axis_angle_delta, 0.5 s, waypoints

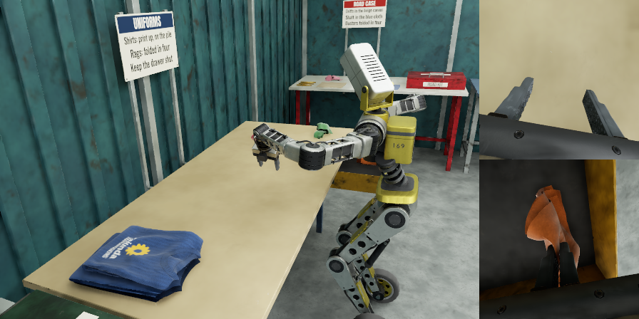R 101 -631 768, 0 -9 -100, 1 -100 9, 4. L 454 227 951, 5 -46 -89, -99 7 -9, 69. Base. Camera -102 1711 1620, 40 -84 -37, -91 -41 -5

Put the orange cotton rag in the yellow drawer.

right position: -0.1 5.3 -4.5; rotation: -1.00 -0.02 0.00 10.6; gripper: 0.6
left position: 0.0 0.0 0.1; rotation: 0.17 -0.73 -0.66 0.2
